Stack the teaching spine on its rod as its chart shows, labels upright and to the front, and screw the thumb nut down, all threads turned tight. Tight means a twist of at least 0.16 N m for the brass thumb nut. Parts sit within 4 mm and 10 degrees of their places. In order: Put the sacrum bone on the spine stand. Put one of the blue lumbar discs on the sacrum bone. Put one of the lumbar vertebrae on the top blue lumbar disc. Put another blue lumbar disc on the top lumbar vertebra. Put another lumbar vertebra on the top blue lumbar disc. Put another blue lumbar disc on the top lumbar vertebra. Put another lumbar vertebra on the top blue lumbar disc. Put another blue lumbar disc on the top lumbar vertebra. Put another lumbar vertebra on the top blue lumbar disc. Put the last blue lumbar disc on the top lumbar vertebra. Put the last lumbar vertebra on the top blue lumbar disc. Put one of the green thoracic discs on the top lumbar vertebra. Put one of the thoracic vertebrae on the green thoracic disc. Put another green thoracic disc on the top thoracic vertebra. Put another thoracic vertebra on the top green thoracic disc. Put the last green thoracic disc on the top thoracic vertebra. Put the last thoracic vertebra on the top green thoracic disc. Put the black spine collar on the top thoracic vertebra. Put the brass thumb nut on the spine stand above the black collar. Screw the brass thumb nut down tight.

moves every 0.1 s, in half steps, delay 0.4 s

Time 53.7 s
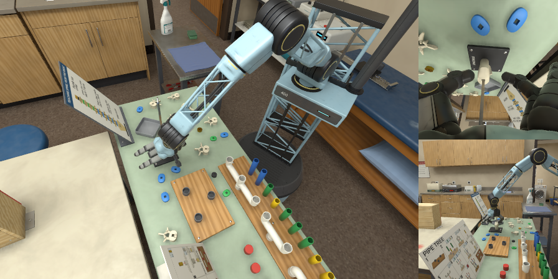C551 R466704390482594527419501442055t500460664i530624657m500538665r470624657e551559412

R503506456467442490500
R502510451475440494500
R502510447484438501500
R504514443492436505500
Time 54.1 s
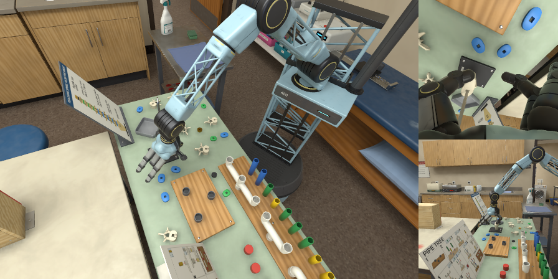C551 R467705382489599504441497419055t500460664i530624657m500538665r470624657e541558432

R506514442498436508500
R506518442501440509500
R506520439501444509500
R505522445501452509500
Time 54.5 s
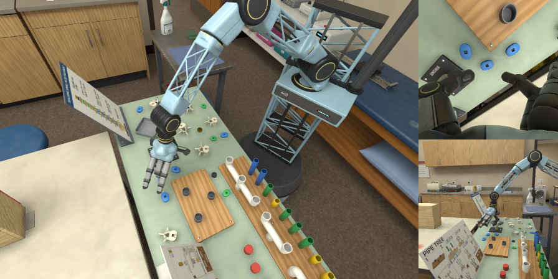C551 R468707370494599486484486402055t500460664i530624657m500538665r470624657e533564442

R506524449502460506500
R503526460500472504500
R502528473500484504500e491530486
R502518485499492503500
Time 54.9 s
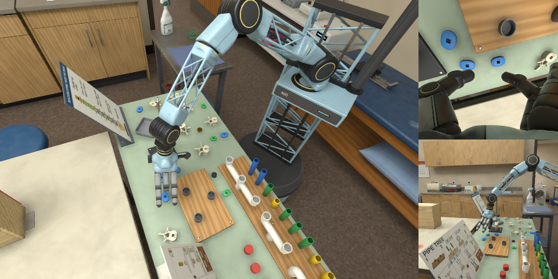C551 R469711356495599485533487406055t500460664i530624657m500538665r470624657e529573438

hold
R500500500
hold
hold
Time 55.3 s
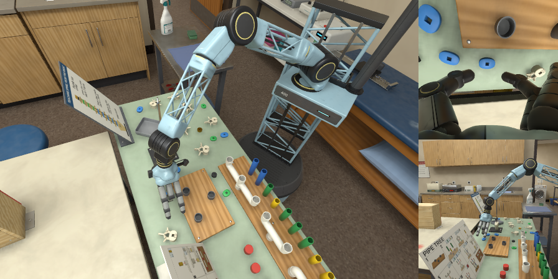C551 R470717349495599485547489413055t500460664i530624657m500538665r470624657e527579435

R499512498500504500500
R496528498500506500500
R496538498500506500500
R497538499
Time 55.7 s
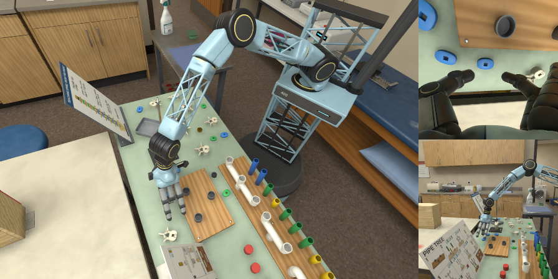C551 R470717349495599484547489413055t500460664i530624657m500538665r470624657e527579435

R498532501
R500526500
R500518500
R500512500
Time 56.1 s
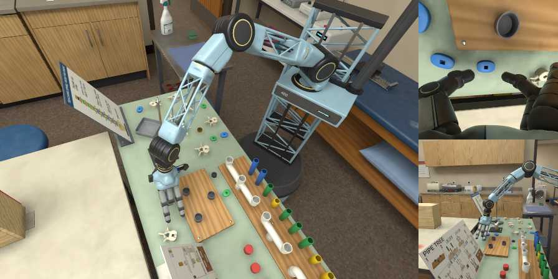C551 R469724349494599485544489411055t500460664i530624657m500538665r470624657e526584433

R500510500
R500510500t500499500
hold
hold
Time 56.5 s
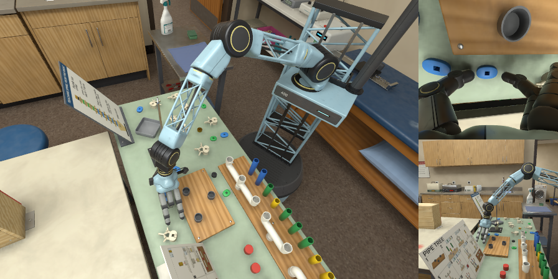C551 R469728349494599485544489411055t500460664i530624657m500538665r470624657e526587432

R502508499t500497501
Rt500497502
Rt500499500m500499498
R503510501t500504496m500495495
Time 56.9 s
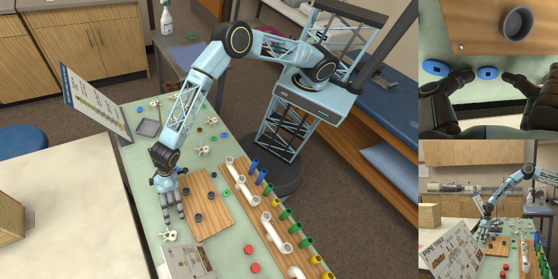C551 R469728349494599485544490411054t500461662i530624657m500538665r470624657e526587432

R503512501m500495495
R504510500t500504497m500495497
R503506501t500502499m500496499
Rm500496500
Rt500501500m500494499
Rt500502501m500494500
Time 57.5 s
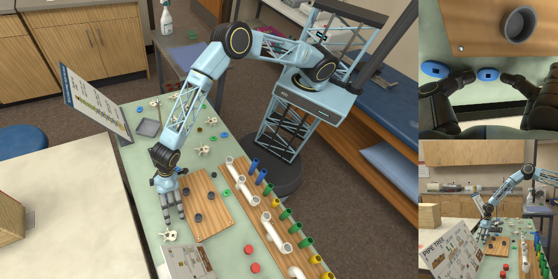C551 R469730349494599485544489411044t500465658i530624657m500533661r470624657e526588431

Rm500495500
Rt500503500m500498499
Rt500505499i500494505m500496498r500494505
Ri500493506r500493506
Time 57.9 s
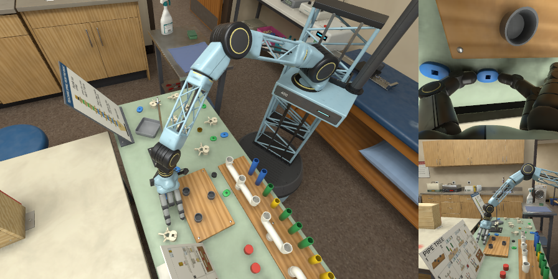C551 R469730349494599485544489411039t500465658i530624657m500528661r470624657e525588432

Rt500505499i500493506m500494498r500493506
Ri500492506r500492506
Ri500492506r500492506
Ri500492506r500492506
R500496500i500492505r500492505
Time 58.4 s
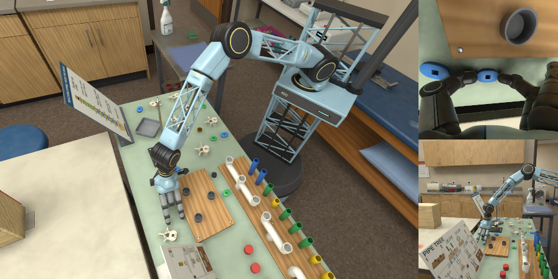C551 R469730349494599485544489411038t500467658i530618663m500529661r470618663e525588432

R500488500i500493504r500493504
R500478500
R500472500i500495503m500494497r500495503
R494458509i500495503r500495503
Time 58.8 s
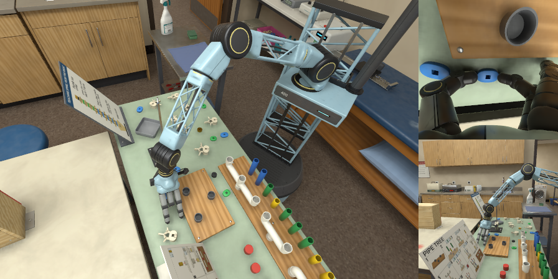C551 R469730349494599485544489411038t500467658i530610669m500529661r470610669e525588432

R487442520
R483426532
R481414538
R478400544
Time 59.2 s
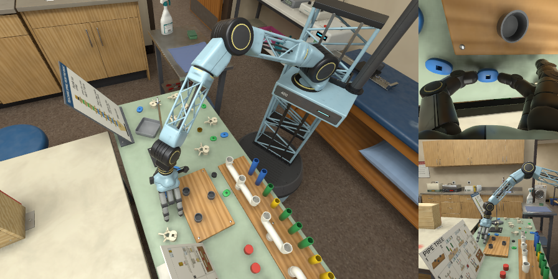C551 R468722350494599485544489411038t500467658i530602673m500529661r470602673e526583434

R477388550
R477384553e519440559
R476382556e521442560
R479382556502498499500e524444556
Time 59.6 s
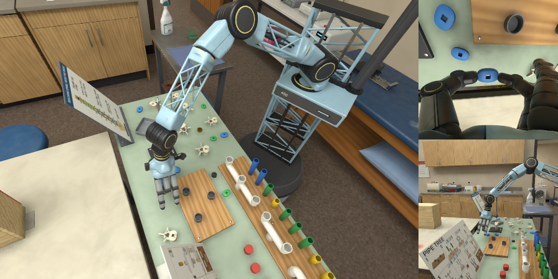C551 R464702359493599484544489411038t500467658i530601674m500529661r470601674e529571443

R482380557
R483382558
R484382560
R486382561
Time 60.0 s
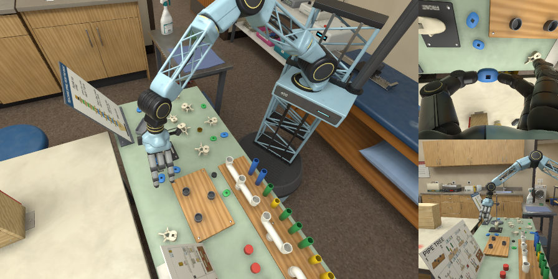C551 R460676371493599485545489411038t500467658i530601674m500529661r470601674e534557455

R490380563499498498500
R494384565
R499390565
R505402561
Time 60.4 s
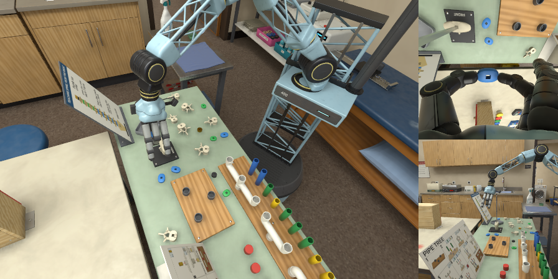C551 R457651384493599485545489411038t500467658i530601674m500529661r470601674e542545466

R509414556e536468534
R512432552e532472532
R516448547502500499500e531474526
R519472538
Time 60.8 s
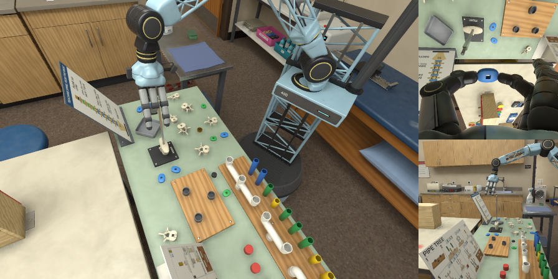C551 R457628398494598484546488412038t500467658i530601674m500529661r470601674e551535475

R518496529
R510506515
R503504505
R500500500
